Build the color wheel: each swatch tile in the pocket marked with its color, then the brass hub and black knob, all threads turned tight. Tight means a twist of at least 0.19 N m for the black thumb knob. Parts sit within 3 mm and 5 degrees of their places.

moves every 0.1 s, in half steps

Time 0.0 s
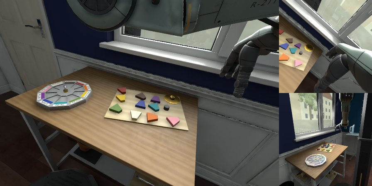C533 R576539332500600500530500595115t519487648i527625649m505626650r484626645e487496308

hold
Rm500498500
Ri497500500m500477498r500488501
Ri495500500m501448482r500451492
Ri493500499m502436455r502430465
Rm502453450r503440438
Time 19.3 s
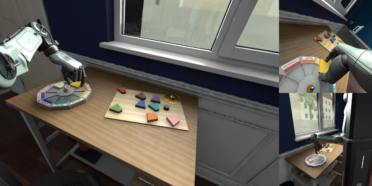C533 R424588394500600500600500492030t519522648i520588650m508554576r486552567e417534309

hold
R500512500
R500524500
R500534500500502500500
R500540500
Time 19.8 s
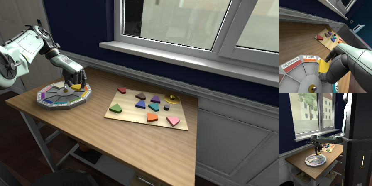C533 R424593394500600500600500491030t519522648i520588650m508554576r486552567e417534310

R500536500
R500528500
R500518500
R500510500
R500504500
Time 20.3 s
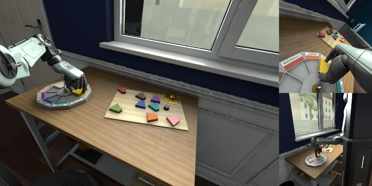C533 R424600394500600500600500491030t519522648i520588650m508554576r486552567e417534310

hold
hold
R499500498500498500500t501510499i501490499
Rt500503500i500497500
R500500500500498500500t500499500i500501500
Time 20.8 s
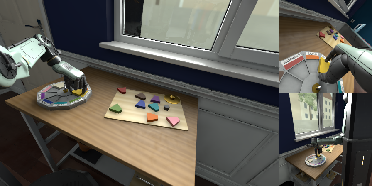C533 R424600394500600500600500492031t519521649i519589650m508554576r486552567e417534310

hold
R500498500t500499500
R500496500t500499500i500501500
R500488500500502500500t500497500i500503500
R500476500t500493500i500508500m500499504r500498504
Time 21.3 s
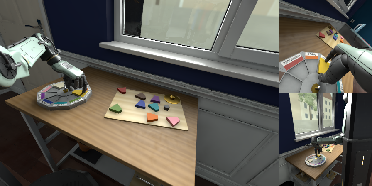C533 R424598394500600500600500491035t519519649i519592650m508554576r486552567e417534310

R502456499t500492500i500509500m500498508r500497507
R504444500500498500500t500495500m500498509r500497509
R518458502500488500500m500499508r500499507
R533482503500476500500m500500506r500500505
R555496503500462500500r500500503
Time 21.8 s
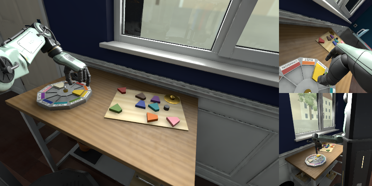C533 R429589394499600500600501504045t519512649i519600650m508552588r486549578e418535306

R568498505500450500500
R573500503502446499500m500500501r500500501
R573500503501444497500
R567500503501448497500
R561502503502452499500
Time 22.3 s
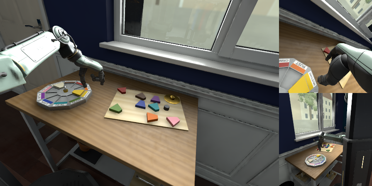C533 R448589396499600499585501552045t519512649i519600650m508552589r486549579e419534292

R557502504502456499500
R553500504504458499500
R550500503502462499500
R550502503502462499500
R548500503502462499500
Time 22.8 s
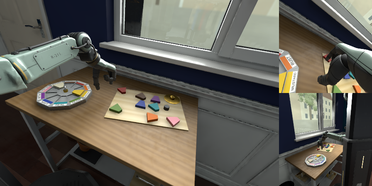C533 R462589397499600499559501581045t519512649i519600650m508552589r486549579e415534290

R548500503502464499500
R548500503501464497500
R550500503499462498500
R553500504500460500500
R555500503500458500500
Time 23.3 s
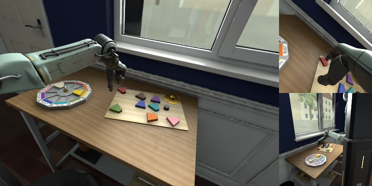C533 R476589398499600500526500596045t519512649i519600650m508552589r486549579e418535300

R557500504500456500500
R562500505500452500500
R568500505499448498500
R572500505499444498500
R574500505500444500500
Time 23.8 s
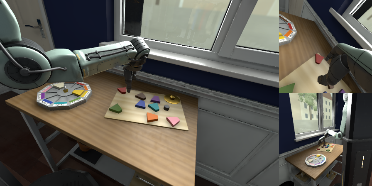C533 R492589399500600500483500599045t519512649i519600650m508552589r486549579e436532315

R568504505498448501500
R562508505498452501500
R555514503500458500500
R546522502500468500500
R537528501499474498500
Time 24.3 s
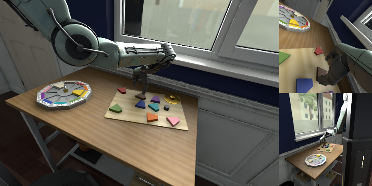C533 R509593400499600500444499583045t519512649i519600650m508552589r486549579e461522330

R530528502499478498500
R520522501500486500500
R511514500500492500500
R504506500
hold
